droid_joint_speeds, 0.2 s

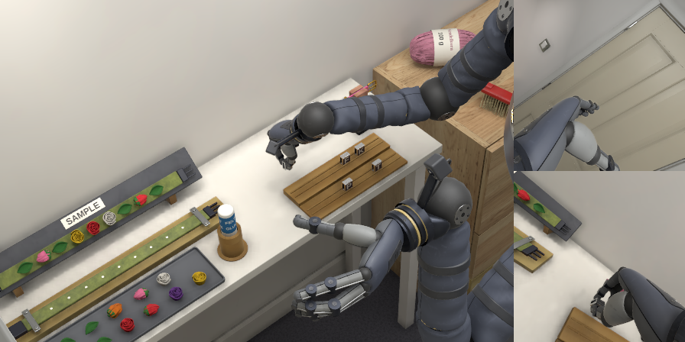R joints 23 17 -26 96 -11 -100 71, 555 -251 91, 0 0 -100, 62 -79 0, 0, tips 15 35 124, 17 56 126, 7 44 64, -10 41 57, -22 41 52. L joints 42 26 10 137 -11 -95 106, 501 419 610, 100 -1 8, -1 -100 6, 96, tips 15 12 123, 21 -106 124, 4 -106 125, -13 -107 122, -28 -104 102. Torso joints 808. Base. Camera 466 1083 1486, 8 -68 -73, -100 -2 -9

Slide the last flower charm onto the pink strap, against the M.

[0.34, 0.00, 0.13, -0.59, 0.13, 0.33, -0.17, 1.00, 0.000, 0.000, 0.000, 0.000, 0.000, 0.000, 0.000, 0.003, -0.005, 0.000, 0.000, 0.000, 0.000, 0.000, 0.000, 0.01, 0.00, -0.02, -0.01, -0.01, 0.00, 0.00, 0.00, 0.000, 0.000, 0.000, 0.000, 0.000, 0.000, 0.000, 0.000, 0.000, 0.000, 0.000, 0.000, 0.000, 0.000, 0.000, 0.000, 0.000, 0.000, 0.00]
